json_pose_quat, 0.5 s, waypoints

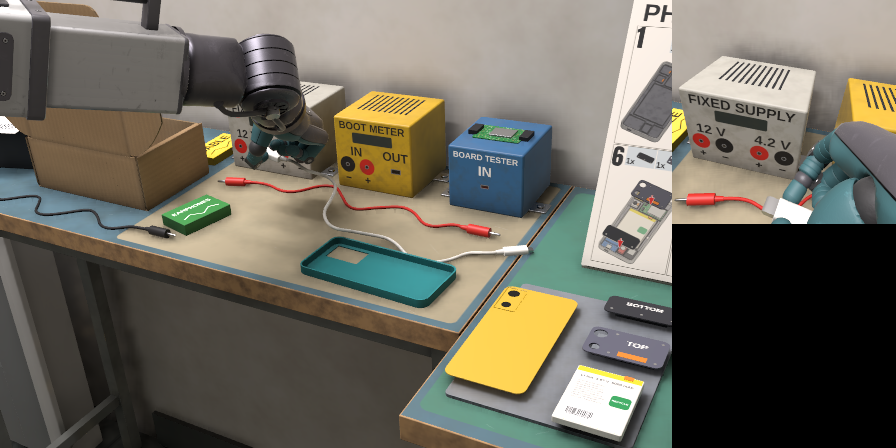R 642 -213 68, 5 52 -85, 99 -12 -2, 0, tips 18 35 104, 19 60 104, 7 33 72, -8 29 66, -17 30 58. Base. Camera -192 -838 505, 75 48 -46, 50 -86 -8
{"arm": {"position": [0.642, -0.213, 0.068], "rotation": [0.187, -0.723, -0.635, -0.200], "gripper": 0.000, "thumb": [0.018, 0.035, 0.104], "index": [0.019, 0.060, 0.104], "middle": [0.007, 0.033, 0.072], "ring": [-0.008, 0.029, 0.066], "little": [-0.017, 0.030, 0.058]}, "base": [0.000, 0.000, 0.000]}

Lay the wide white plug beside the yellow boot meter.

{"arm": {"position": [0.639, -0.240, 0.133], "rotation": [0.151, -0.828, -0.496, -0.215], "gripper": 0.001, "thumb": [0.020, 0.054, 0.092], "index": [0.023, 0.044, 0.093], "middle": [0.007, 0.032, 0.070], "ring": [-0.008, 0.030, 0.063], "little": [-0.016, 0.030, 0.058]}}
